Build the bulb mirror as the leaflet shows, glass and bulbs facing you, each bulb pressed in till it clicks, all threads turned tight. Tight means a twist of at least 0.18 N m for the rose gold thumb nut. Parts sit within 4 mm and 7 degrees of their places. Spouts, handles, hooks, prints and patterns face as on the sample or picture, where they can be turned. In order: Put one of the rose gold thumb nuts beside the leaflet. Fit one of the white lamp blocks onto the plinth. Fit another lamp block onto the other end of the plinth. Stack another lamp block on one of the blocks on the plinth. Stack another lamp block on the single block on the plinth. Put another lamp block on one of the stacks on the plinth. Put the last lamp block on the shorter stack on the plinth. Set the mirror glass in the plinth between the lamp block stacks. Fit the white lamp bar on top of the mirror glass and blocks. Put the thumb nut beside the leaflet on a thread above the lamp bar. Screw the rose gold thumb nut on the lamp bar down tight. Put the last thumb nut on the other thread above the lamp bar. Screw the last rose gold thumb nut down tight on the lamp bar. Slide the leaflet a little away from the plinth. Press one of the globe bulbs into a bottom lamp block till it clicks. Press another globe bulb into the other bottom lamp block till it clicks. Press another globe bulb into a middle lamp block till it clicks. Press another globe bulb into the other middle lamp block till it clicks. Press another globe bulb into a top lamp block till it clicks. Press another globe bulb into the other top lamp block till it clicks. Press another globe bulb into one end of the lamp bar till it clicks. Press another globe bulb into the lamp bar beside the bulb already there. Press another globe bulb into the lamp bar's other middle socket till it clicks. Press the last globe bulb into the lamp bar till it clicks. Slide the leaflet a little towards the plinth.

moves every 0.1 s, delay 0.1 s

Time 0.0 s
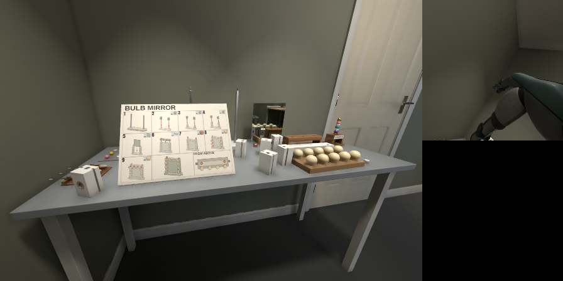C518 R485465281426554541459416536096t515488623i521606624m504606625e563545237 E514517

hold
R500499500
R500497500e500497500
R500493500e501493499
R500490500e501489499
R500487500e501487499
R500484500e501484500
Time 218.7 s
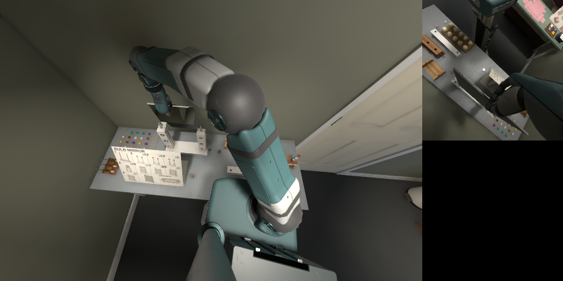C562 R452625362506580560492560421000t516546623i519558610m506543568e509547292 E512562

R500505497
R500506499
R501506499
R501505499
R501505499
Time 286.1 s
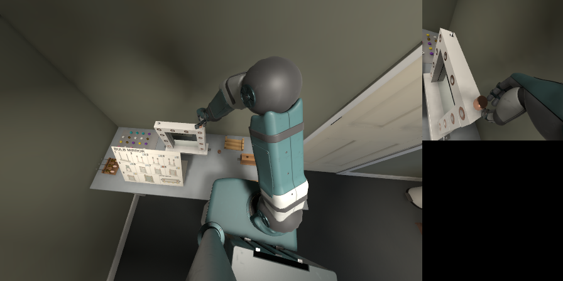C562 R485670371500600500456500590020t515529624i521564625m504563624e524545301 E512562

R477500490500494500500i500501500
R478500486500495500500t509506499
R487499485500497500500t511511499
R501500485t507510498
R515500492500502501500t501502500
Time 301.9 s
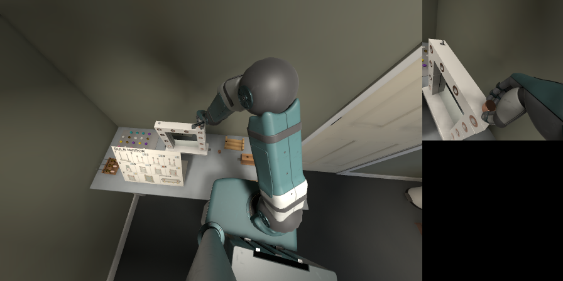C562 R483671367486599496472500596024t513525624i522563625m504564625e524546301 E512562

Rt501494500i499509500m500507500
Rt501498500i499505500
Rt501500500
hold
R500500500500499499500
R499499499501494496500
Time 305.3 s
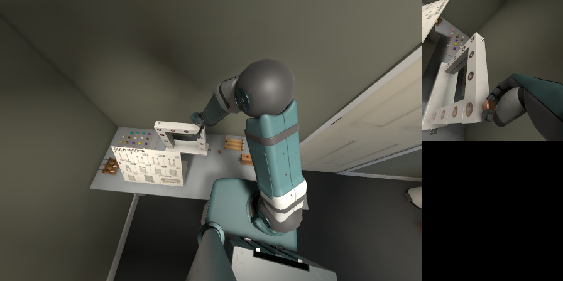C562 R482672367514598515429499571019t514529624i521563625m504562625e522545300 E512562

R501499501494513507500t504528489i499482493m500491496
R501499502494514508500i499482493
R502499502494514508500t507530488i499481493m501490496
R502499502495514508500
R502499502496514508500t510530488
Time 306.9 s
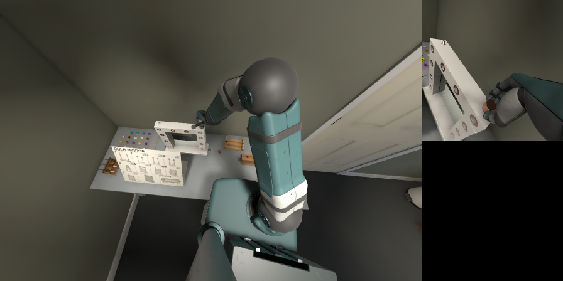C562 R482671367486599496471500596019t510528624i522562625m504562624e524546301 E512562

Rt500496500i500505500m500505500
Rt503494500i500509500m500508500
Rt505495501i499506501m500506501
Rt504498501
hold
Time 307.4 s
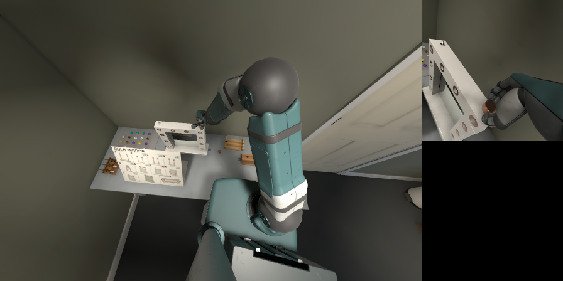C562 R483671367486599496472500596033t512522624i522570625m504570625e524546301 E512562

Rt501501500
hold
R500499499501495496500
R499498499503489492500
R498497499504486491500
R497497500504487492500
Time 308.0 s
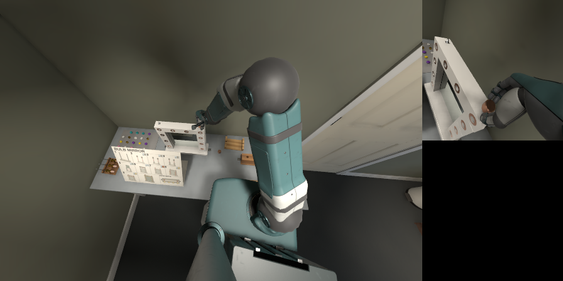C562 R483671367491600497464500593034t515522624i521571626m504571625e524545300 E512562

R496498502502491495500
R493499502501496498500
R487500497500497500500i500501500
R482500492500496500500
R487500493500497500500
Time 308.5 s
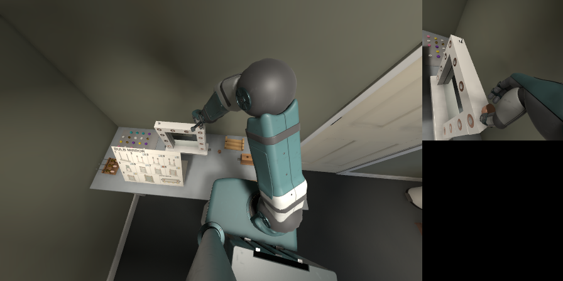C562 R479670367500600500451500587035t514521624i521571626m504571625e522546300 E512562

hold
hold
hold
R501500497t501505500i500493500m500495500
R502500494
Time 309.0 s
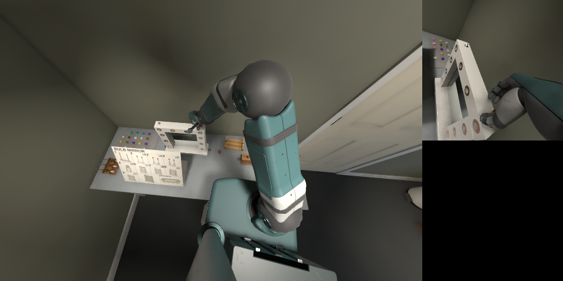C562 R476670365500600500449500586035t515522624i521572626m504571625e521546299 E512562

R505499493t500505500m500495500
R509499494500501500500t500501500i500497499m500499500
R515500500500503500500t500506499i500495499m500498500
R521501506500505500500t501511497i500491497m500496498
R526501511500506500500t501513496i500491497m499492497
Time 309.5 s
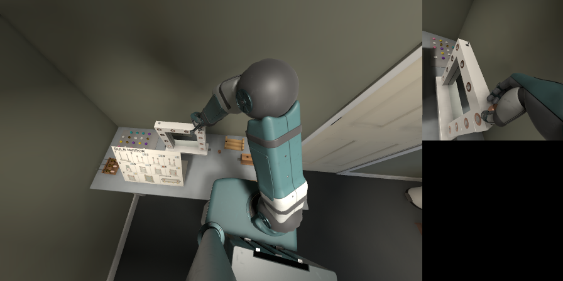C562 R480670363499600500450499587024t515527624i521564625m505569626e523544298 E512562

R526500514500506500500t501509497i500494498
R520500517t500501500i498496499m500491497
R512500520t497503499i496491497
R500501514499499500500i497489497
R483500502500496500500m500499500
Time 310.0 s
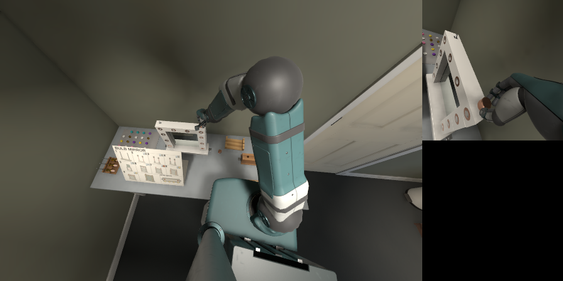C562 R486670370500600500456499590020t519529624i522564625m504563624e525545301 E513562

R473500490500495500500t500496502i500507502m500502502
R474500485500495500500t507498502
R486500482500496500500t517501503i500508502m500502501
R498500484t519509501i500503501
R513500493500502500500t506505500
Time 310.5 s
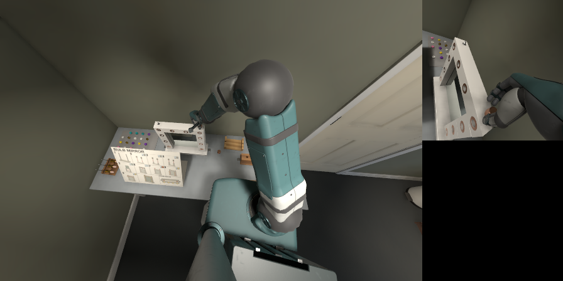C562 R477670365500600500449500586025t512525625i521564625m504564626e521545299 E512562

R516499501500503501500t500502500i500499500
R511500502
R499500500500499500500m499494498
Rm499493498
R503500502m499493498
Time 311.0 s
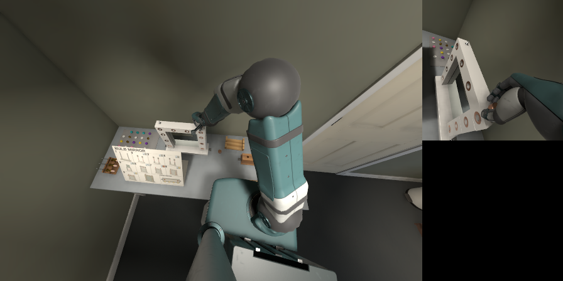C562 R480670363500600501450499586023t516529625i521565626m505569626e523544298 E512562

R503500501m499493498
hold
R513500504499503500500m498493498
R529500512499507500500t499500499m499493497
R532501518499507499500
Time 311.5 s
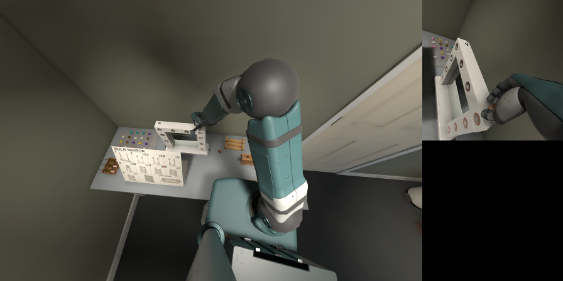C562 R482670365500600500451499587023t516529625i521565626m504570627e525544299 E512562

R517500518499504499500m500490496
R497500512500500500500m500501500
R482500502500497500500m500504502
R478500493500495500500m501505502
R478500488500495500500t506502500
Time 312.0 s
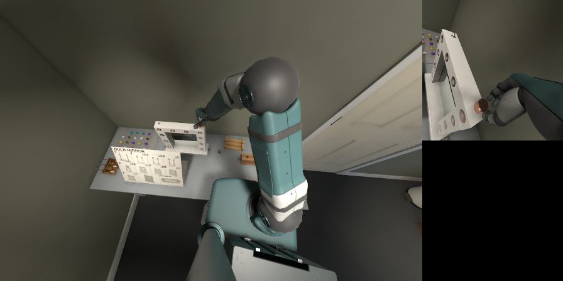C562 R483670370501600499453501588023t506525624i521565626m503563624e523546300 E512562

R483500485500496501500t513506501
R492500483t515510500
R508500488500501500500t506506500
R520499498500503500500t499501500
R525500507500505500500
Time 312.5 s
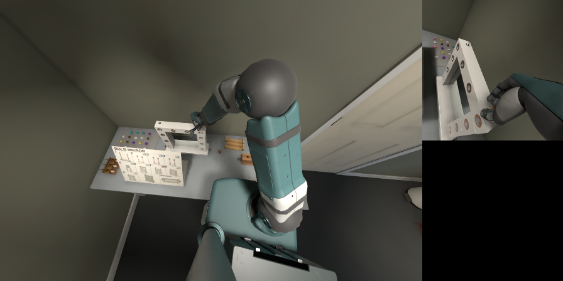C562 R480670363500600500450500586022t519530625i521565626m505569626e523544298 E512562

R529501514500507500500m498493498
R523501516499506500500m499489497
R511500517m499492498
R494500511500499500500i499494499m500499500
R482500503500496500500i500499500
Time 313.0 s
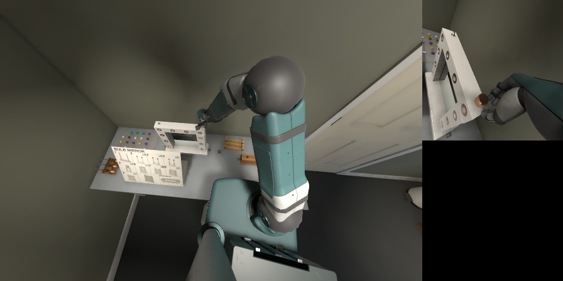C562 R487670369500600499456500590020t516529625i521565626m504563625e524545300 E512562

R478500494500495500500m500502501
R477500487500494500500
R482500484t511507499m500501500
R492500483500498501500t514510499
R507500488500501500500t505506499
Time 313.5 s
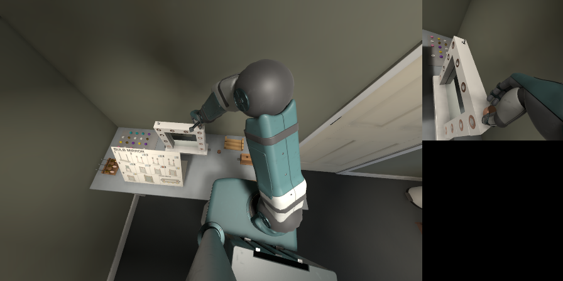C562 R478670366500600500449501586024t513525625i521564626m504564625e521546300 E512562

R520499498500503500500t500501500
R525500507500505500500t498499500
R529501513500507500500t498498500m499493498
R523501516m499489497
R511500517499503500500i498493498m499492498
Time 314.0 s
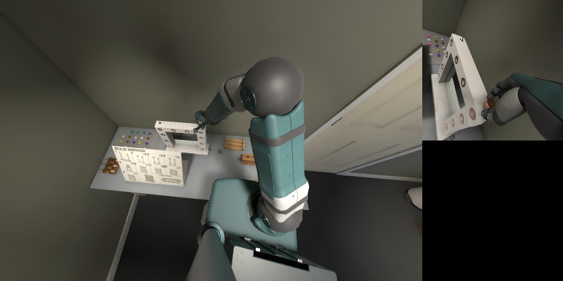C562 R486670366500600500454500589026t516529624i523571627m505569626e526544299 E512562

R496500509500500500500t499500500i499493498m499499500
R486500495500497500500i500499499
R487500488500496500500m500502500
R493499492m500502500
Rt503502500i500499500
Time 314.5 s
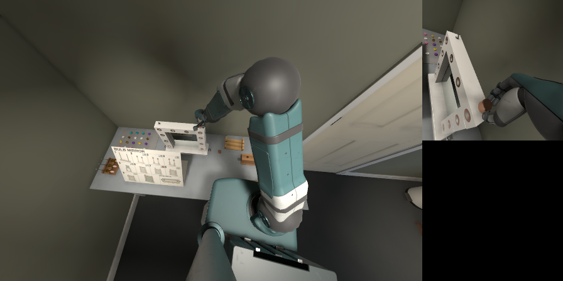C562 R484670367500600500453500588023t513527624i521565625m504564625e524545300 E512562

Rt502502500
hold
Rt502503500i500498500
Rt502496500i500505500m500506500
Rt502495500i500506500m500507500
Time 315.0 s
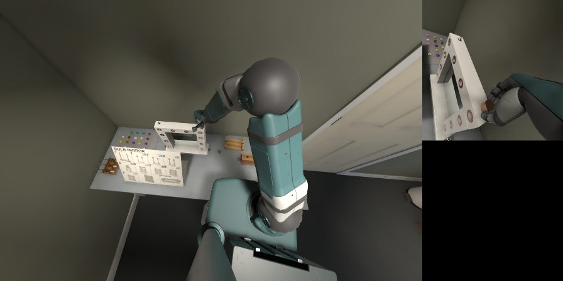C562 R483670367500600500453500588023t515527625i521566626m504565625e523545300 E512562

Rt502494500i500506500
Rt500497500i500503500
Rt499499500
hold
Ri500499500
hold
R501500500500499499500
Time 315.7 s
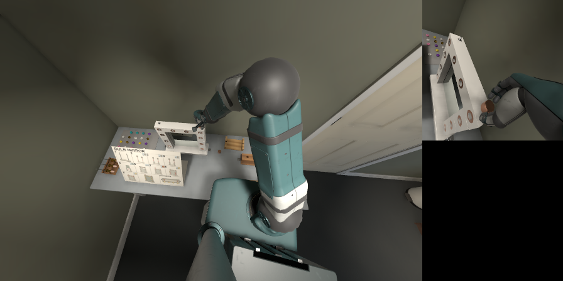C562 R483670367500600500453500588035t516522625i521572626m504572625e523545300 E512562

R500500499502494496500
R499501499504489494500
R499502499505487493500
R499503498506486492500
R499503498506486492500
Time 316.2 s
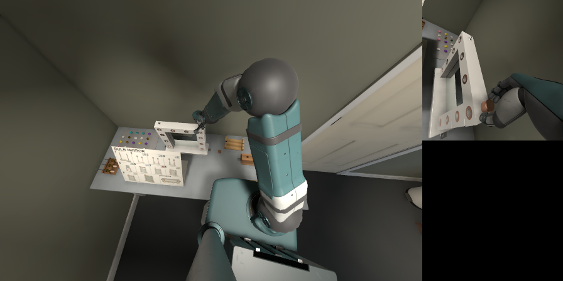C562 R483671367510599508437500578035t516522625i521571626m504572625e523545300 E512562

R499502498506487493500
R499501499504492496500
hold
hold
Rt499506500i500494500m500495500
R499500500
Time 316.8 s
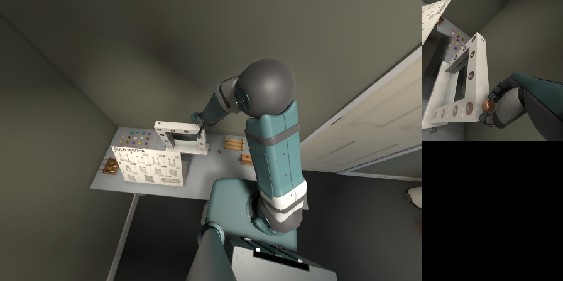C562 R483671367515598515428500569035t516522625i521571626m504572625e522545300 E512562

Rt500506500i500494500
Rt500505500i500494500m500495500
Rt500500499i500494500m500495500
Ri500496499
R500501500i500499499m500495500
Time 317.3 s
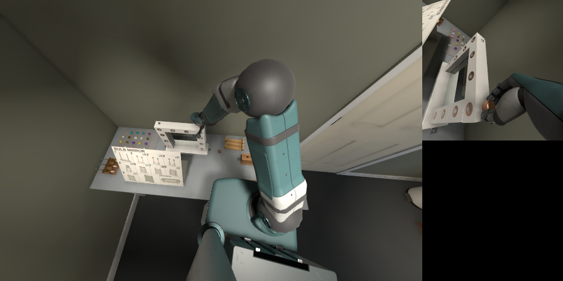C562 R482671367515598515428500569023t515527625i521564626m504564625e522545300 E512562

Rt501514497i500491497m501498499
Rt503526493i499484495m501495498
Rt504534487i499478491m501491495
R500500500500501501500
R500500501497506503500i499477491m500489495
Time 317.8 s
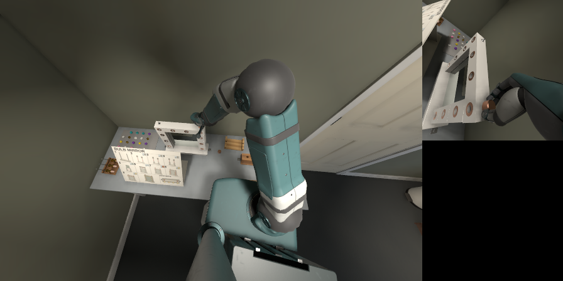C562 R482671367515598515428500570018t515530624i522562625m504563625e522545300 E512562

R501500502495511506500t503528489i498480493m500491496
R501500502494513507500t503527490i497482493
R501500502494514508500t503523492i496486495m500493497
R502500502494514508500t505526491i498484494m500491497
R503500503495514508500t508529489i498482493m501490496
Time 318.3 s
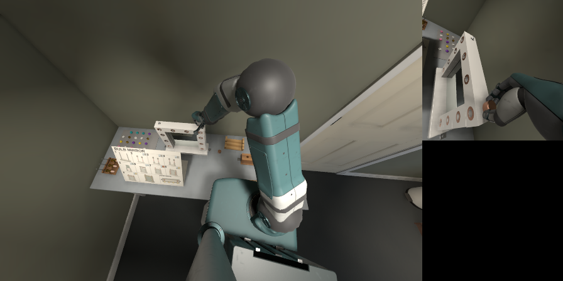C562 R482671367507600505442500582018t512529624i522561625m504564625e523546300 E512562

R503500503495514508500t509532487i498480492m501488496
R504499502496515509500t510532487
R505500502496515509500t512532487
R505500502497514509500m500488495
R504500502498509506500
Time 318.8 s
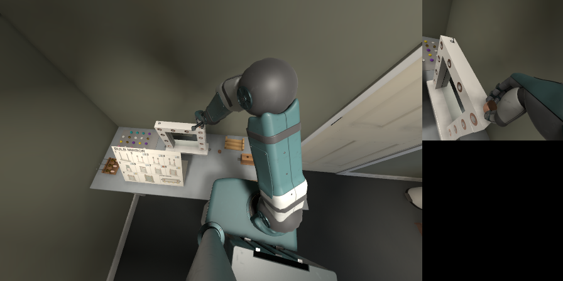C562 R482671367491600497465500594017t509530624i522560625m504564625e524546301 E512562

Rt515532487
hold
hold
Rt508517495i499490496m501494498
Rt499500500i500499500m500500501
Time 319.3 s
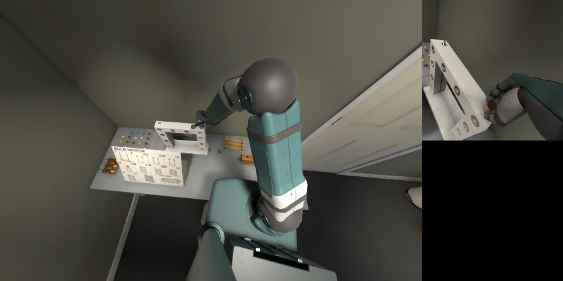C562 R482671367486599496471500596017t509530624i522560626m503564624e524546301 E512562

Rt499498500i500502500m500502500
Rt500496500i499504500m500504500
Rt502492500i500512500m500510500
Rt505493500i499512499m500508500
Rt505496500i499509499m501503500
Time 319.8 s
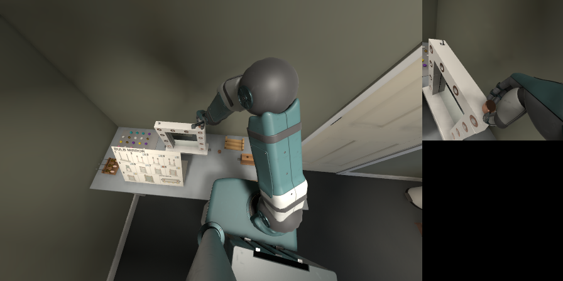C562 R483671367486599496472500596031t510523624i522568626m503571625e524546301 E512562

Ri499502499m501499500
Rt502501500i500499500
R500500500
R499500499501497498500
R498499499502491494500i500499500
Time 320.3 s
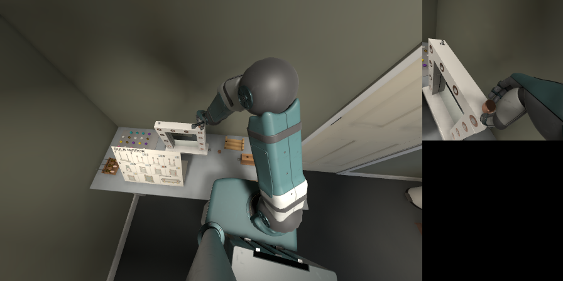C562 R483671367486599496472500596036t514521624i521573625m504572625e524546301 E512562

R498499499503488492500t501500500
R499500500504487491500
R499500500504486491500
R499500499504486491500
R499500498505486492500
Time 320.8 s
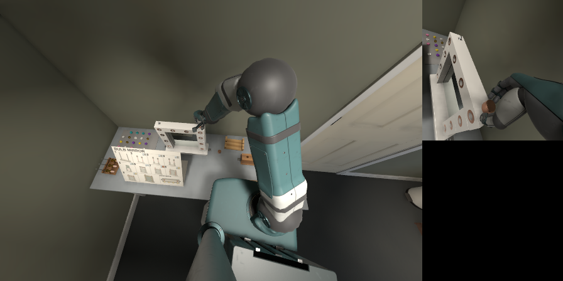C562 R482671367502600501450500587035t515522624i521572625m504572625e523546300 E512562

R498500498506486492500
R499500498506486493500
R499501498506487493500
R499501498505490495500
R500500499503495497500
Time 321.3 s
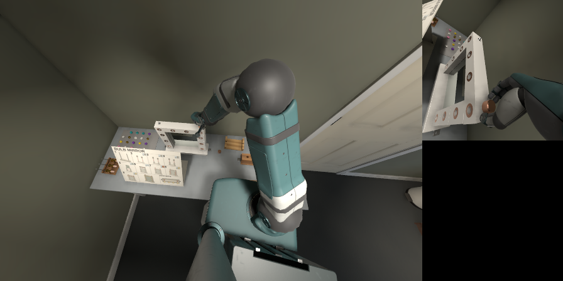C562 R482672367514598514430500572035t515522624i521572625m504572625e522545300 E512562

hold
R500500500500500500500
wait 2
Rt500504500i500496500m500496500
R500500501
Ri500496500m500496500
R500500500t500503500i500496500m500496500
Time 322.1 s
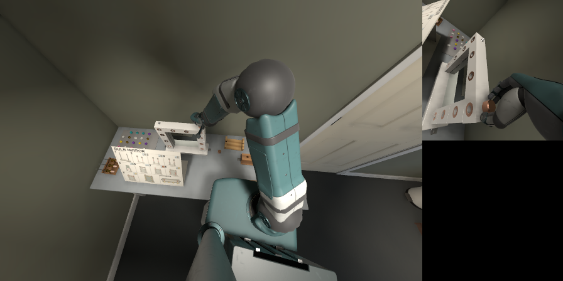C562 R482671367515598515428500570030t515524624i521569625m504569625e522546300 E512562

Rt500503500i500496500m500496500
Rt500503500i500496500m500496500
Rt500498500i500496500m500496500
Ri500496500m500496500
Rt500505499i500498499m500499500
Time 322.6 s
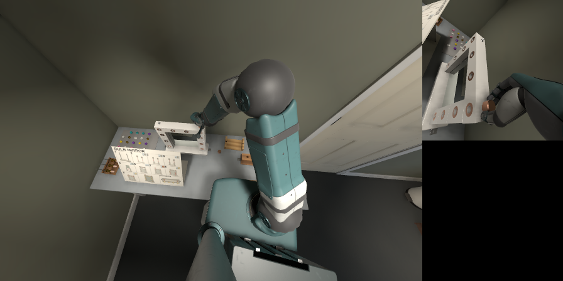C562 R482671367515598515428500570024t515525624i521564625m504563625e522545300 E512562

Rt501519496i499491497m500496498
Rt503530490i499484493m500492496
R501499501497505503500i499483494m500491496
R501499502494511506500t501520494i500487496m500493497
R501499503494513507500
R501499502494514508500t503523492i499486495m501492497
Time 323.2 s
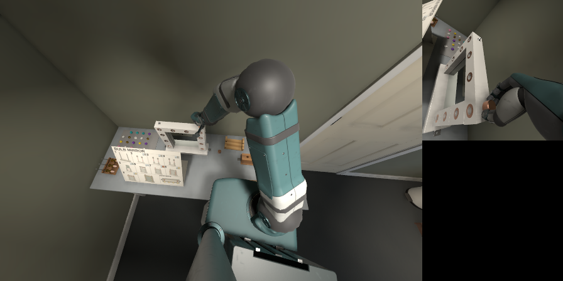C562 R482671367512599510434500575019t515529624i521562625m504563625e522546300 E512562

R502499502494514508500t504527490i499485494m501491496
R502499502495514508500t506530488i498483493m501490496
R503499502496514508500
R503499502496514509500t509529488
R504499502496514509500i499484493
